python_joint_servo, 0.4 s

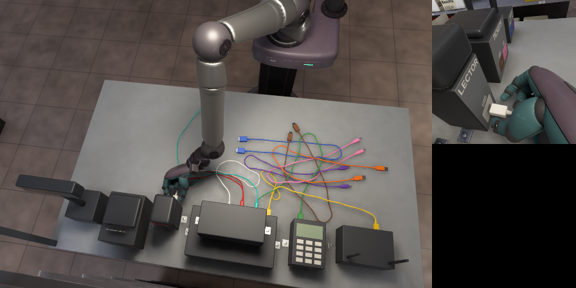R joints 36 69 16 89 41 -42 27, 630 -307 839, 70 -3 -71, -9 -100 -4, 18, tips 15 24 124, 15 70 126, 7 43 71, -10 41 62, -22 40 56. Torso joints 755. Base. Camera 878 -40 1950, -38 -13 -91, -17 98 -7
arm.servo_j([0.626, 1.209, 0.283, 1.555, 0.709, -0.728, 0.478])
arm.gripper.move(0.018)
arm.move_thumb(0.015, 0.024, 0.124)
arm.move_index(0.015, 0.070, 0.126)
arm.move_middle(0.007, 0.043, 0.071)
arm.move_ring(-0.010, 0.041, 0.062)
arm.move_little(-0.022, 0.040, 0.056)
torso.move(0.755)
base.move(0.000, 0.000, 0.000)

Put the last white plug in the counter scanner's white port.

arm.servo_j([0.646, 1.205, 0.282, 1.589, 0.650, -0.742, 0.508])
arm.gripper.move(0.017)
arm.move_index(0.015, 0.069, 0.126)
arm.move_middle(0.006, 0.043, 0.074)
arm.move_ring(-0.010, 0.041, 0.064)
arm.move_little(-0.022, 0.040, 0.057)
